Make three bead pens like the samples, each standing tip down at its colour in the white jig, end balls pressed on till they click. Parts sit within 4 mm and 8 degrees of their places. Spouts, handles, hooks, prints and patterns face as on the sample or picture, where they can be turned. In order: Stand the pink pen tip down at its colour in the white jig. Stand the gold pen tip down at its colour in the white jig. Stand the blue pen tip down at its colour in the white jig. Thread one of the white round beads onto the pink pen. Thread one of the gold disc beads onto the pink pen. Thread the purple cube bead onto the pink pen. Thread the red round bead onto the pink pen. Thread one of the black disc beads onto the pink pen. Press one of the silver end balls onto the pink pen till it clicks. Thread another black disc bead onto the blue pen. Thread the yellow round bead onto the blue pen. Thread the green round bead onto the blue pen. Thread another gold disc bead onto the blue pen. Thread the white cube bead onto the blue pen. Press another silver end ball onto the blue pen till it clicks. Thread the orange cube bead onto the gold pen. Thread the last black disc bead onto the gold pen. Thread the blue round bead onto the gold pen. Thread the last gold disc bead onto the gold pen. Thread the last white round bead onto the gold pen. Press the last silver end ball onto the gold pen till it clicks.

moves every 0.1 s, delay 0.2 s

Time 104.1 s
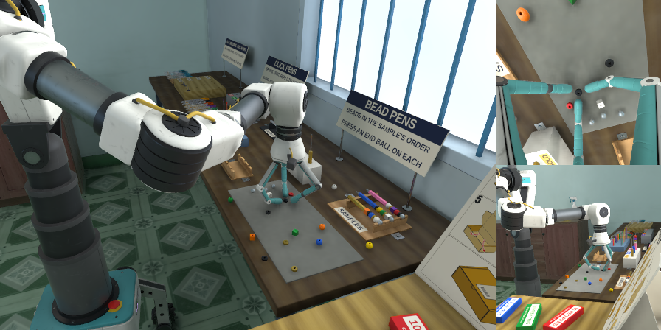C527 R524630442502600499414502551025t500482667i517510667m483509667e470553367

Rt500505500i496497500m504498500
Rt500505500i496497500m504498500
Rt500505500i496498500m504497500
Rt500505500i496498500m504497500
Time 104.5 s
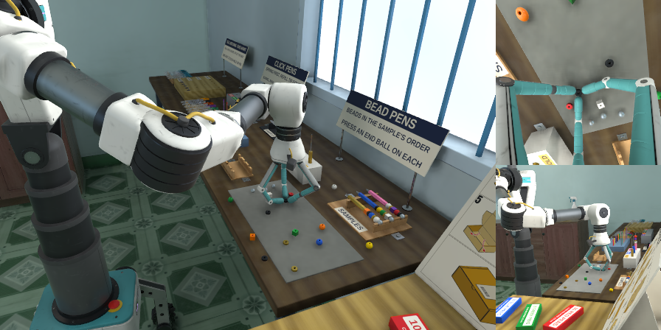C527 R524630442502600499414502551012t500489667i511507667m489507667e470553367

Rt500500499i499500500m501500500
Rt500503497i495497497m505498497
hold
R499498501t500503499i495497497m505497497
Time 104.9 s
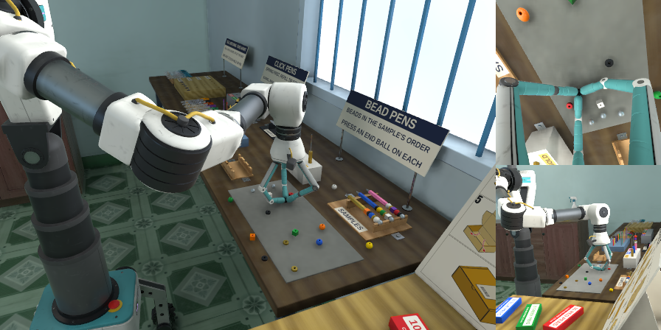C527 R524630442502600499414502551006t500492666i509505667m491505667e470553367

R499491502t500504499i494496497m506497497
R500483505t500505498i493496496m507496496
R501472516500501500500i492496496
R503466529500502500500t500506496m508495495
R504463543500503500500t500507496i491495495m509495495
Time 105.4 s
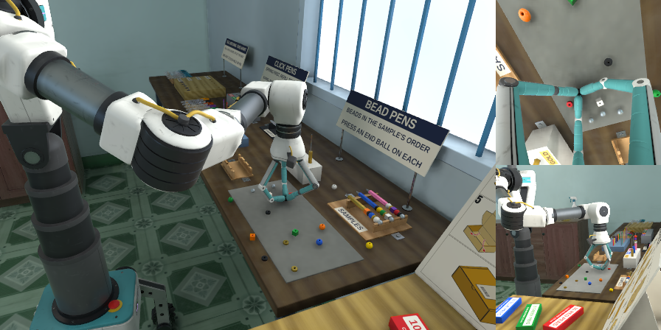C527 R524628442502600499414502550006t500493667i509505667m491505667e470552368

R505464551500504500500e518485543
R505464556500505501500t500508495i489494494m510494494
R506464557500505501500
R506464557500504500500t500509494i488493493m512493493
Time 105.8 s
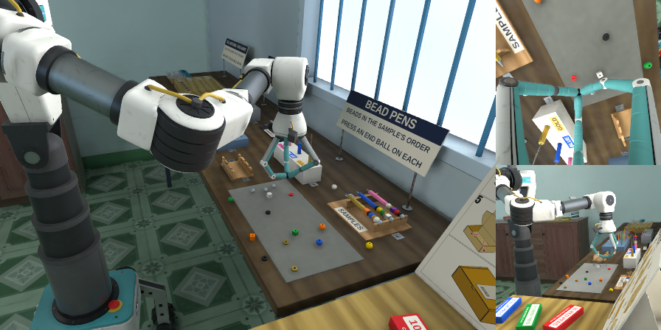C527 R526617455502600499415502553006t500493666i509505667m491505667e476548378

R506465557500504500500
R505465557501504500500t500510494i487492492m513492492
R505465557501505500500t500511493i486492491m514492491
R505466556501504500500
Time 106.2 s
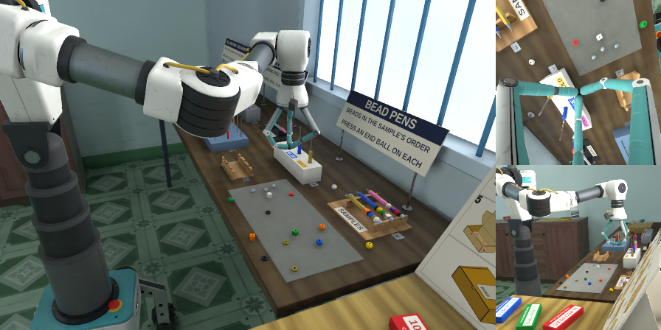C527 R529604474501600499418501558006t500493666i509505667m491505667e481542397

R505469554500504499500t500512492i484491490m515491490
R504478546500503499500
R503486537t500513491i483490489m517490489
R502493526
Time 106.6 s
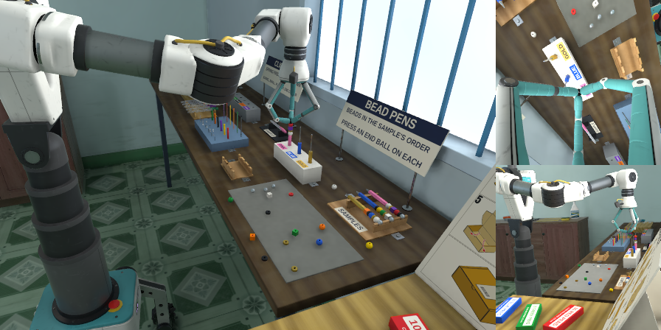C527 R532593494500600500421500562006t500493666i509505667m491505667e482534418

R501497518
R500499512
R499499508
hold
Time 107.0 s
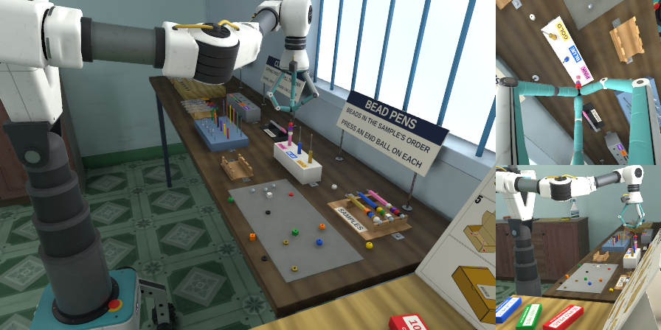C527 R533590505500600500423500563006t500493666i509505667m491505667e480529430

R499499502
hold
hold
hold
hold
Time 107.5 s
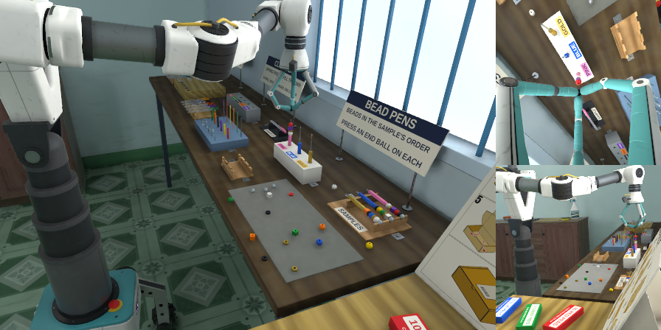C527 R534590507501600500422500563006t500493666i509505667m491505667e479529432

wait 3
R499503500
R499507500
R499513500
R498515500
R498515500
